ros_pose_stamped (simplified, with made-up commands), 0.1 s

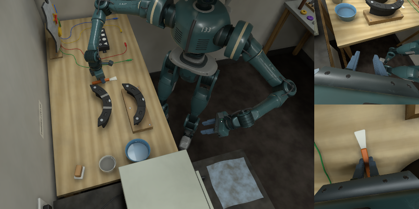R 339 -420 14, -13 11 -98, 65 76 0, 15. L 410 241 126, 18 -69 -70, -97 -24 -1, 40. Base. Camera 1061 258 1139, -53 -23 -82, -47 88 6
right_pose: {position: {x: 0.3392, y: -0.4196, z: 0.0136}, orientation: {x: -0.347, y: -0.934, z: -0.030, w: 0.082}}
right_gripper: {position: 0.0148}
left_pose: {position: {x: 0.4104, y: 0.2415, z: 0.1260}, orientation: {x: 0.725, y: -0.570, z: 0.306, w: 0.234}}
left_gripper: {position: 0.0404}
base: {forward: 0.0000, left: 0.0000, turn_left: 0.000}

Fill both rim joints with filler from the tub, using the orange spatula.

right_pose: {position: {x: 0.3398, y: -0.4188, z: 0.0301}, orientation: {x: -0.346, y: -0.934, z: -0.032, w: 0.082}}
right_gripper: {position: 0.0000}
left_pose: {position: {x: 0.4106, y: 0.2414, z: 0.1260}, orientation: {x: 0.725, y: -0.571, z: 0.307, w: 0.233}}
